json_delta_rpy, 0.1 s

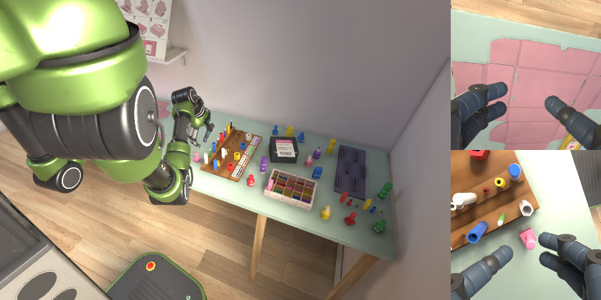R 542 32 132, -9 1 -100, -98 20 9, 27, tips 0 -22 145, 12 22 147, -12 21 147. L 378 430 193, 17 22 -96, -28 94 17, 39, tips 0 29 145, 12 -27 146, -12 -27 146. Base. Camera -44 -506 792, 61 42 -67, 56 -83 -1

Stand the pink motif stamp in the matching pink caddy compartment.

{"right": {"position": {"x": -0.5, "y": 4.3, "z": -15.4}, "rotation": {"roll": 0.0, "pitch": 0.0, "yaw": 0.9}}, "left": {"position": {"x": 0.0, "y": 0.4, "z": -0.2}}}
